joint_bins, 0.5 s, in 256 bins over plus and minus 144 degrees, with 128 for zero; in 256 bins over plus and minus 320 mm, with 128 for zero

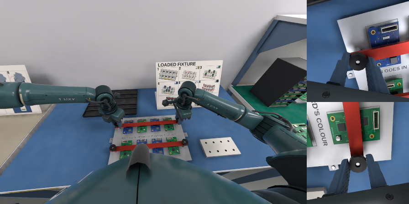R joints 48 40 -59 108 -119 101 140, 420 -180 62, -1 0 -100, 99 10 -1, 29. L joints 93 38 -115 106 -94 67 -140, 427 156 62, 0 1 -100, -47 -88 -1, 29. Torso joints 458. Base. Camera 110 -8 538, 70 -7 -72, -10 -99 0

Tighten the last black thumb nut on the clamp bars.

125 127 131 128 126 129 149 0 128 128 128 128 128 128 106 0 128 128 128 128
